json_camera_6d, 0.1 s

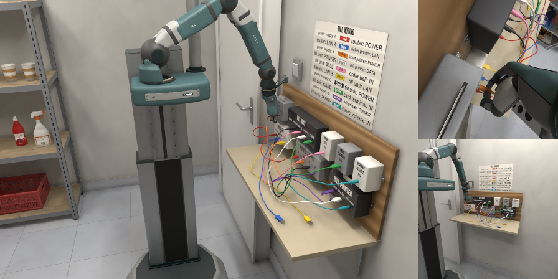R 307 -106 1649, 16 43 89, 3 90 -44, 0, tips 17 35 106, 19 55 108, 7 45 64. Base. Camera 1664, -3 -91 -41
{"arm": {"position": [0.307, -0.106, 1.649], "rotation": [0.986, -0.101, -0.129, 0.034, 0.897, -0.441], "gripper": 0.000, "thumb": [0.017, 0.035, 0.106], "index": [0.019, 0.055, 0.108], "middle": [0.007, 0.045, 0.064]}, "base": [0.000, 0.000, 0.000]}

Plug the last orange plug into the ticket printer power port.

{"arm": {"position": [0.310, -0.108, 1.650], "rotation": [0.986, -0.101, -0.130, 0.034, 0.897, -0.441], "gripper": 0.000, "thumb": [0.019, 0.050, 0.097], "index": [0.022, 0.040, 0.099], "middle": [0.007, 0.045, 0.063]}, "base": [0.000, 0.000, 0.000]}
